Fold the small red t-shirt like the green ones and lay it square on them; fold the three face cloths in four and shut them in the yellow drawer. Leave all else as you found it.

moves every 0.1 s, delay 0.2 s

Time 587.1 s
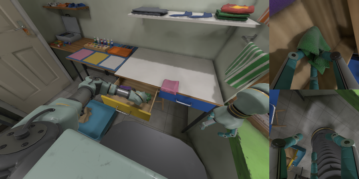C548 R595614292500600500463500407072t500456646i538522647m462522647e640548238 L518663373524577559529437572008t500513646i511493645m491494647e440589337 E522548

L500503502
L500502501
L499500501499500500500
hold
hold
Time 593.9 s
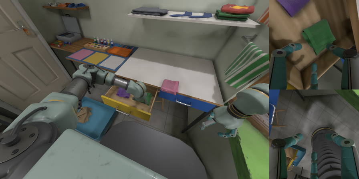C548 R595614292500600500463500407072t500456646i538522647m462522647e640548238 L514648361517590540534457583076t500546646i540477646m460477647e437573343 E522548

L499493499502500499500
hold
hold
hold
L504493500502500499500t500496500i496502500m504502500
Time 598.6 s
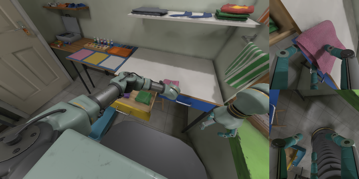C548 R595614292500600500463500407072t500456646i538522647m462522647e639548238 L570642377527569567527428564064t500540647i534480647m465480646e487578334 E522548

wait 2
Lt500499499
Lt500498499
hold
L498500498t500498500
L497499496
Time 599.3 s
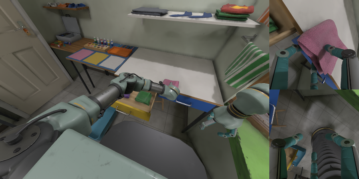C548 R595614292500600500463500407072t500456646i538522647m462522647e639548239 L570643378527569567527427563064t500541646i534480647m465480646e488579334 E522548

L496499493
L495499491t500497500
L495500490t500496500
L495500490
L496499491t500495500
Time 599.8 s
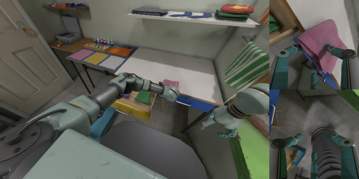C548 R595614292500600500463500407072t500456646i538522647m462522647e639548238 L569643375527569567527428564065t500542647i534480647m465480646e487579334 E522548

L496499492
L497500494
L497500496
Lt500496499
hold
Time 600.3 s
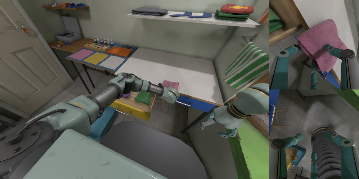C548 R595614292500600500463500407072t500456646i538522647m462522647e639548238 L568643372528569567527427563064t500541647i534480647m465480646e485580334 E522548

hold
Lt500496499
hold
hold
hold
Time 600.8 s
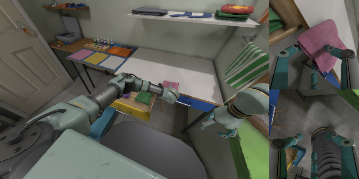C548 R595614292500600500463500407072t500456646i538522647m462522647e639548238 L568643372527569567527427563064t500540647i534480647m465480646e485580334 E522548

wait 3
L498501499501500499500
L499501499504500498500
L499503500507500497500
L499504501510500496500
L499504501511500495500e502511495
L499504501511500495500
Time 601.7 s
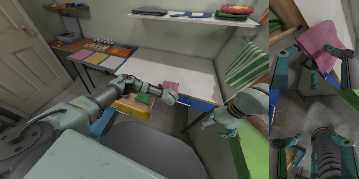C548 R595614292500600500463500407072t500456646i538522647m462522647e639548238 L568644372529564571525423559063t500540646i534480647m465480646e485581334 E522548

L500503501510500496500
L500503502509499496500
L499502501506500497500t500497500
L499502501504500498500t500498500
L499500501502500499500
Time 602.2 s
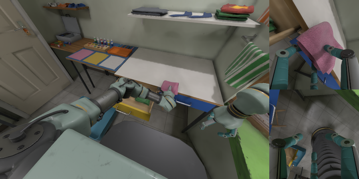C548 R595614292500600500463500407072t500456646i538522647m462522647e639548239 L569645374533550580519413546063t500539646i534480647m465480646e485586332 E522548

hold
L499500500
Lt500498500
hold
L499499500t500499500i496502500m503502500
L499497501m504502500
L499495501t500499500i495502500
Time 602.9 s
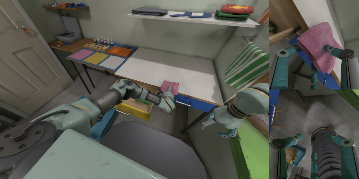C548 R595614293500600500463500407072t500456646i538522647m462522647e639548239 L569645374534547582518412543063t500540647i534480647m465480646e485588331 E522548

L499494501t500499500i495503500m504502500
L499494501t500500501i495503500m504502500
L499494501t500501500i496503500m504502500
L499494500i495503500m504502500
L500494500t500500499i495503500m504502500
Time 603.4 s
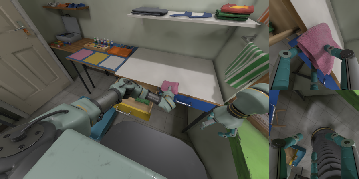C548 R595614292500600500463500407072t500456646i538522647m462522647e639548238 L569644374533547582518412543054t500539647i527484647m471483646e485587331 E522548

L500495500i495503500m504502500
L499495500i495503500m504502500
L499495499i495503500m504502500
L499494500i495503499m504503500
L499495500i495503499m504503500
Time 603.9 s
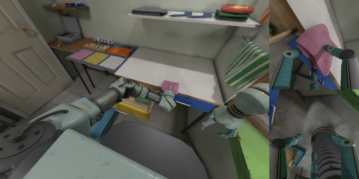C548 R595614292500600500463500407072t500456646i538522647m462522647e639548238 L569642374533547582518412543045t500540646i521488647m476486646e485586332 E522548

L499495500i495503500m504503500
L499495500m504502500
L499495500i496502500m504502500
L499495500i495503500m504502500
L499495500m504503500
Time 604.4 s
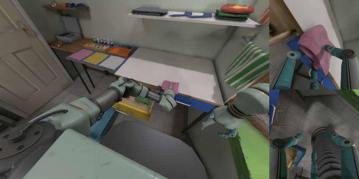C548 R595614292500600500463500407072t500456646i538522647m462522647e639548238 L569640375533547582518412543036t500540646i515491647m482489647e484586332 E522548

L499495500i496503500m504503500
Li495503500m504503500
Li495503500m505502500
Li495503500m505502500
Li494503500m505503500
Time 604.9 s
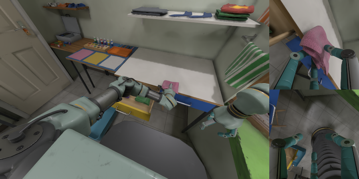C548 R595614292500600500463500407072t500456646i538522647m462522647e639548238 L569639375533547582518412544027t500539646i509495647m487493647e484585333 E522548

Li493503499m506503499
Li492504499m507503499
Li493503498m508503499
Lt500496500i490505494m510504495
Lt500487497i480510486m520509487
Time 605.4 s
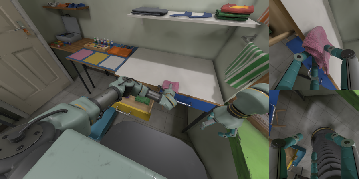C548 R595614292500600500463500407072t500456646i538522647m462522647e639548238 L569639375533547582518412543024t500540646i507498650m488495649e484585333 E522548

Lt500480495i471514478m528513480
Lt500481494i469513477m530512479
Lm531511480
Lt500487495
hold
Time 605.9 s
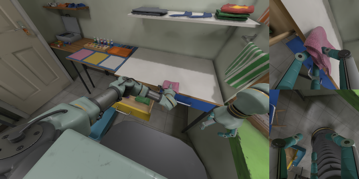C548 R595614292500600500463500407072t500456646i538522647m462522647e639548238 L569639375533547582518412544015t500528644i506504647m489502647e484585333 E522548

hold
Lm531510479
L498497499
L498495499
L498492498
L498490498
L497488497
